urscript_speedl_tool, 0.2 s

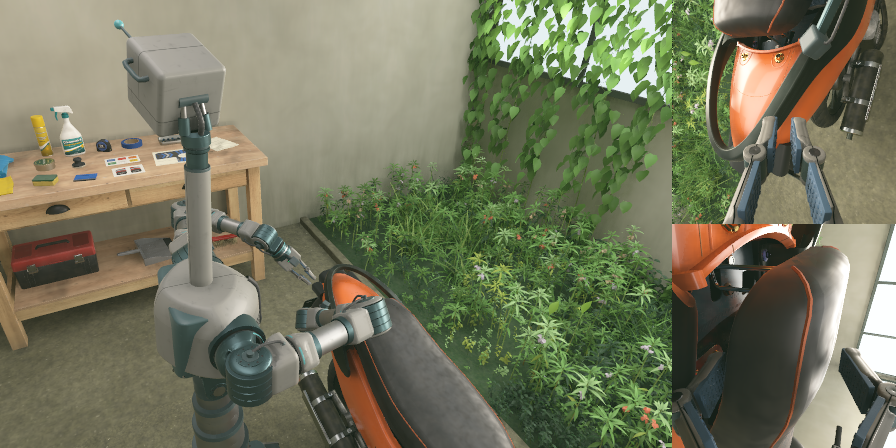R 135 1068 1142, 87 39 31, 35 -92 17, 96. L -57 970 1269, 67 74 -1, -65 57 -50, 13. Base. Camera 1332, 2 51 86, 100 -4 0

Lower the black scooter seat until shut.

speedl(in_tool([0.001, -0.002, -0.011, 0.00, 0.00, 0.00]), a=5) # right
rq_move(1) # right
speedl(in_tool([0.000, 0.000, 0.000, 0.00, 0.00, 0.00]), a=5) # left
rq_move(221) # left
set_base([0.000, 0.000, 0.00])
